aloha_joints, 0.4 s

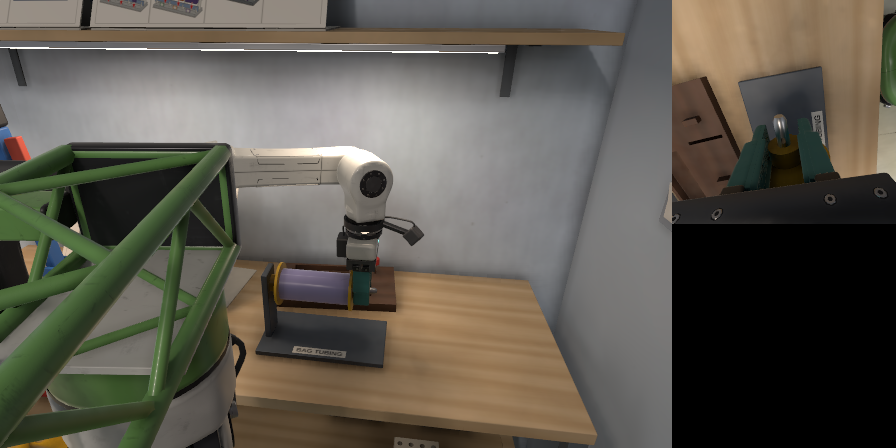R joints -26 109 92 98 -108 -85 -153, 746 -199 121, 0 0 -100, -99 13 0, 30. Torso joints 300. Base. Camera 37 -165 589, 91 2 -42, 2 -100 0
[-0.457, 1.902, 1.613, 1.704, -1.892, -1.484, -2.667, 0.32, 0.300, 0.000, 0.000, 0.000]

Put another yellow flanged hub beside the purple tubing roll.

[-0.460, 1.900, 1.612, 1.705, -1.891, -1.484, -2.665, 0.52, 0.300, 0.000, 0.000, 0.000]
